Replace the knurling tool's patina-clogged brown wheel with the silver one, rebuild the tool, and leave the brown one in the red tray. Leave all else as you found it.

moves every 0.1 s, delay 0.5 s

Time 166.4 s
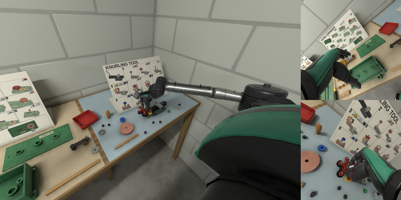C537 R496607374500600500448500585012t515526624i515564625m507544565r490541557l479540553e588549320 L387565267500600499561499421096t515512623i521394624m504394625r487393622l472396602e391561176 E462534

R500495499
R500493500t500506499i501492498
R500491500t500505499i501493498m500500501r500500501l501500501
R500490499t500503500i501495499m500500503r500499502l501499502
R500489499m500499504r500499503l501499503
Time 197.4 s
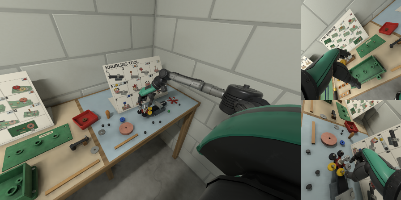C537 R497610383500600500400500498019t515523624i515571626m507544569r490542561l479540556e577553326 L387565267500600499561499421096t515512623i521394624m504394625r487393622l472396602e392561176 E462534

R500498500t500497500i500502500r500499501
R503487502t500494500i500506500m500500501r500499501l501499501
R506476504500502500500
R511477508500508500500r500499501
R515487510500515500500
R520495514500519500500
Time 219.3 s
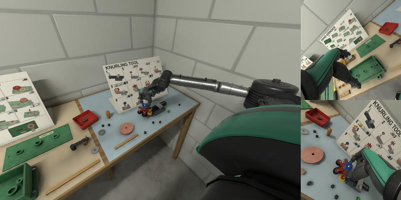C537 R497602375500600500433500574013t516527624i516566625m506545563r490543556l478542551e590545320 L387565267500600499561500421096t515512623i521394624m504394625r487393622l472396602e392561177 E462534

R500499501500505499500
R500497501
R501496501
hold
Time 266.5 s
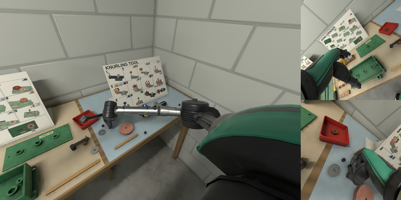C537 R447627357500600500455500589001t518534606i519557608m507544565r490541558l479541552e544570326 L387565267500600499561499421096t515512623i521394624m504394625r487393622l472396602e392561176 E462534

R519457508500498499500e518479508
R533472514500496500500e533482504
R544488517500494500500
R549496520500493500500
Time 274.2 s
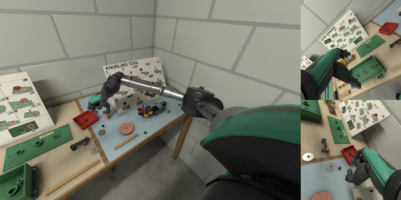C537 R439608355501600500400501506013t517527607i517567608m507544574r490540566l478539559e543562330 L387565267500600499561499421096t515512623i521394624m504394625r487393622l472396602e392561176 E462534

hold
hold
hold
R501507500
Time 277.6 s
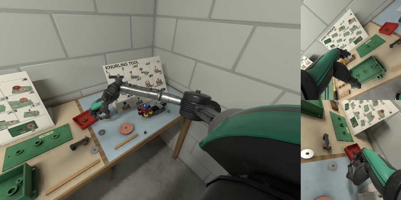C537 R441608356500600501400500505002t518534606i519557608m507545564r490542557l478541552e546561331 L387565267500600499561499421096t515512623i521394624m504394625r487393622l472396602e392561176 E462534

R551501525499492499500
R551500525499492499500
R551500525500491500500e517492498
R548501524500491500500
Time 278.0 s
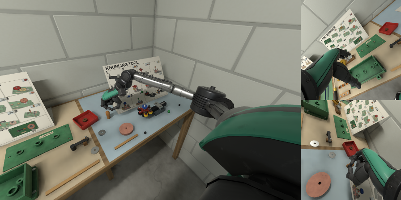C537 R458602365499600500400499494002t518534606i519557608m507545564r490542557l478541552e558558330 L387565267500600499561499421096t515512623i521394624m504394625r487393622l472396602e392561176 E462534

R538506518500494500500
R525510512500496500500
R512508505
R504503502
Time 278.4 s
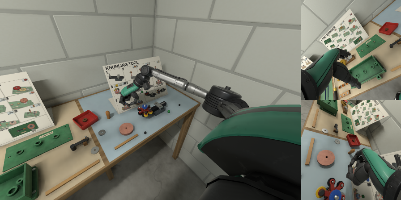C537 R477602374500600500401500484002t518534606i519557608m507545564r490542557l478541552e565557329 L387565267500600499561499421096t515512623i521394624m504394625r487393622l472396602e392561176 E462534

R500500500
R499500500500500499500
hold
hold
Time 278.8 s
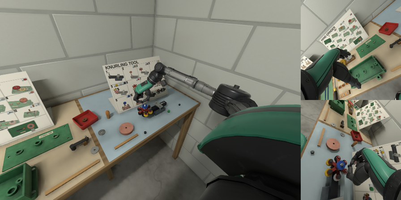C537 R493604382499600500403499475002t518534606i519557608m507545564r490542557l478541552e569555328 L387565267500600499561500421096t515512623i521394624m504394625r487393622l472396602e391561176 E462534

hold
R501506501
R502511503
R501512502
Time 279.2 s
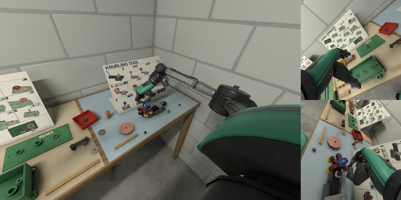C537 R494605382500600500403500474002t518534606i519557608m507545564r490542557l478541552e569555328 L387565267500600499561499421096t515512623i521394624m504394625r487393622l472396602e392561176 E462534

R500509501
hold
hold
hold
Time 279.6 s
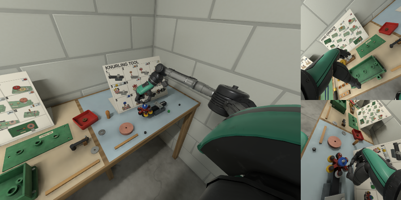C537 R494607383500600500403500474002t518534606i519557608m507545564r490542557l478541552e569556328 L387565267500600499561499421096t515512623i521394624m504394625r487393622l472396602e392561176 E462534

hold
R500502500t501507497i501492496m500500502r499500501l500500501
R500504500t502514493i503486492
R501505500t503518489i504483488m499500500r499500500
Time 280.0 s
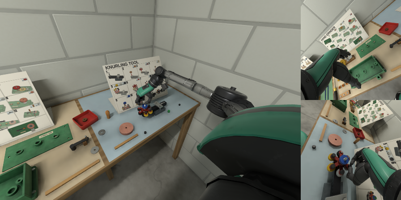C537 R494610383500600500403500474002t517534606i519557608m507545564r490542557l478541552e568557328 L387565267500600499561499421096t515512623i521394624m504394625r487393622l472396602e392561176 E462534

R501506500m500500498r500500499l501500499
Rt503519489i504482488r500501498
hold
R500505499
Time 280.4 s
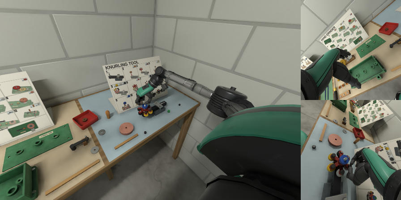C537 R494610383500600500403500474001t517534606i519557608m507545565r490542558l478541552e568557328 L387565267500600499561499421096t515512623i521394624m504394625r488393622l472396602e392561176 E462534

hold
hold
R501502499
R501499499
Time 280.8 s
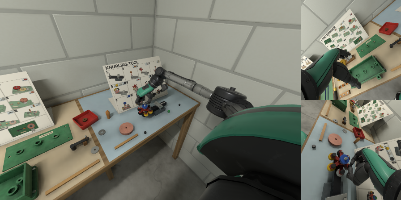C537 R494610384500600501403500474001t517534606i519557607m507545563r490543557l479541551e568557328 L387565267500600499561500421096t515512623i521394624m504394625r487393622l472396602e392561177 E462534

R500498499
R500498500
R500498500
R500498500
hold
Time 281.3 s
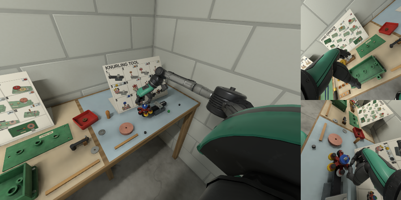C537 R494610383500600500403500474001t517534606i519556608m507545563r490543556l479541551e568557328 L387565267500600499561499421096t515512623i521394624m504394625r487393622l472396602e392561176 E462534

hold
Rt501510495i502490495
Rt500500499i500499500
Rt500499500i500501500
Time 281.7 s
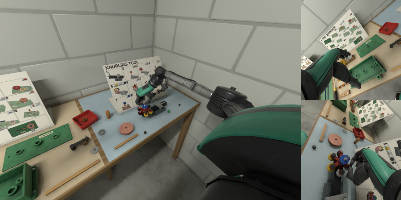C537 R494610383500600500403500474001t517534607i519556608m507545563r490543556l479541551e568557328 L387565267500600499561499421096t515512623i521394624m504394625r487393622l472396602e392561176 E462534

Rt500498500i499502500
Rt500497500i500503500
Rt500496500i499506500m500499503r500499502l500499502
Rt500499500m500500506r500498504l501497503
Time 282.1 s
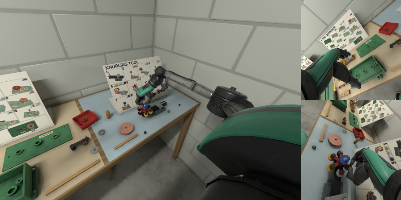C537 R494609383500600500403500474001t517534607i519556609m507545563r490543556l479541551e568557328 L387565267500600499561499421096t515512623i521394624m504394625r487393622l472396602e392561176 E462534

Rm500500506r501497504l500498505
R502500500500502500500m499500506r500499505
R506501501500506500500i500500499m499499505r500500504l500500502
R508501501500511500500r500500504l501500502
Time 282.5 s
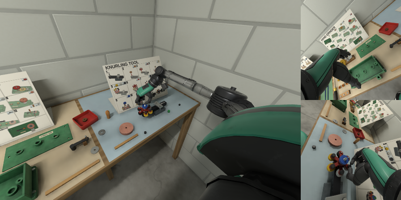C537 R494609383500600500403500474004t517532607i518558609m507545563r490543556l479541551e568557328 L387565267500600499561499421096t515512623i521394624m504394625r487393622l472396602e392561176 E462534

R508500500500516500500m500500502r500500502
R508499500500520500500r500500502l501500502
R507500499500521500500
R507500499500521500500l500500501
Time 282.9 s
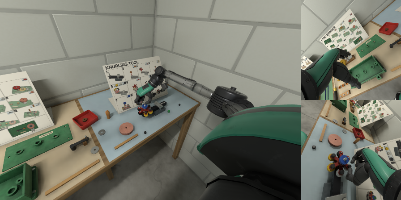C537 R494609383500600500403500475008t517531607i518563609m507544570r490540561l478539556e568557328 L387565267500600499561499421096t515512623i521394624m504394625r487393622l472396602e392561176 E462534

R507500498500520500500
R507500498500520500500
R506500498500520500500i500498500
R506500497500521500500
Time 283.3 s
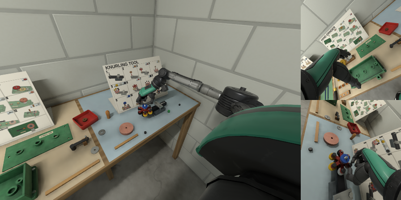C537 R498610384500600500400500499007t517531607i518564608m506543574r490540565l479539559e578555324 L387565267500600499561499421096t515512623i521394624m504394625r487393622l472396602e392561176 E462534

R506500497500521500500
R506501496500520500500
R505500496500520500500
R505500495500521500500
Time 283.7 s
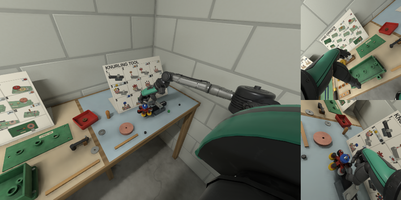C537 R500610383500600500404500528007t517531607i518563608m506543574r490540566l479539559e585551321 L387565267500600499561499421096t515512623i521394624m504394625r487393622l472396602e392561176 E462534

R505500495500521500500
R505500495500521500500
R504500495500521500500
R503500494500521500500
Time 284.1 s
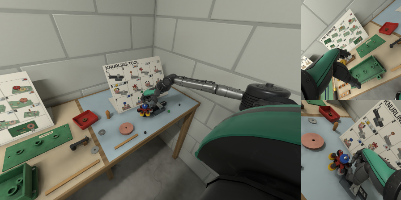C537 R503610382500600500416500554007t517531607i518562608m506543574r490540566l479539559e590547319 L387565267500600499561499421096t515512623i521394624m504394625r487393622l472396602e392561176 E462534

R503500494500520500500
R503500494500520499500
R502500494500521499500e496502503
R501500493500521500500
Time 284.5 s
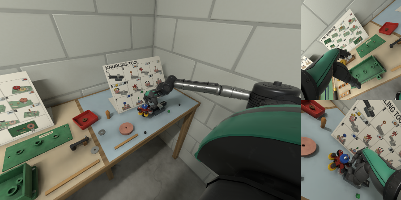C537 R504610380500600500436500576007t517531607i518562608m506543574r490540566l479539559e592545317 L387565267500600499561499421096t515512623i521394624m504394625r487393622l472396602e392561176 E462534

R501500493500520500500
R501501493500520499500
R500500493500520499500
R499500493500521500500
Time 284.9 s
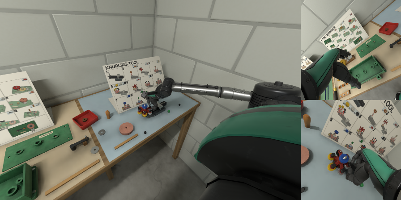C537 R506610378500600500457500590007t517531607i518562608m506543574r490540566l479539559e592546317 L387565267500600499561499421096t515512623i521394624m504394625r487393622l472396602e392561176 E462534

R499500493500521500500
R498500493500520500500
R498500493499520499500
R498500494499518499500
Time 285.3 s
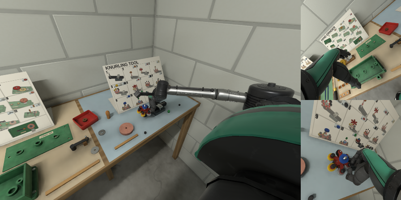C537 R506610375500600500485500599007t517531607i518562608m506543574r490540566l479539559e589548319 L387565267500600499561499421096t515512623i521394624m504394625r487393622l472396602e392561176 E462534

R498500496500514499500
R498500497500509500500
Ri500500499
hold
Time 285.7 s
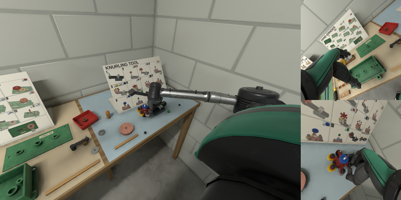C537 R506610372499600500518500598007t517531607i518562608m506543574r490540566l479539559e583554322 L387565267500600499561499421096t515512623i521394624m504394625r487393622l472396602e392561176 E462534

hold
hold
R504490502500498500500t500496500i500504500
R509481506500496500500i499505500
